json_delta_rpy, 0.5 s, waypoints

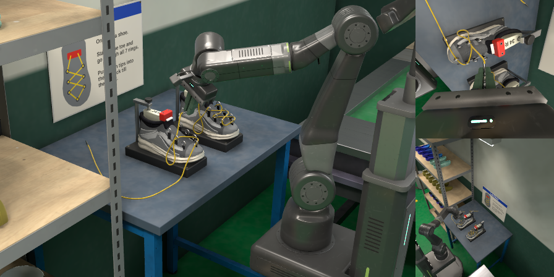R 427 70 174, 40 -16 -90, 89 -16 43, 4. Base. Camera -530 1361 859, 51 -74 -44, -82 -58 3

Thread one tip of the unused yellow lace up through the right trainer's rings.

{"arm": {"position": {"x": 23.1, "y": -74.5, "z": 128.0}, "rotation": {"roll": 11.1, "pitch": 2.4, "yaw": -12.3}, "grip": 0.00}, "base": {"forward": 0.1, "left": 0.0, "turn_left": 0.0}}
